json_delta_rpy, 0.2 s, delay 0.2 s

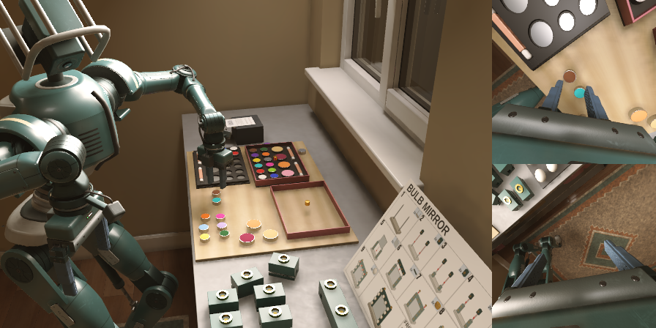R 321 -451 319, 0 0 -100, 0 -100 0, 110. L 341 270 68, -1 1 -100, 90 -44 -1, 42. Base. Camera 754 -1053 878, -20 86 -48, 98 21 -3

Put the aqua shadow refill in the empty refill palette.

{"left": {"position": {"x": 0.7, "y": -6.6, "z": -5.3}}}
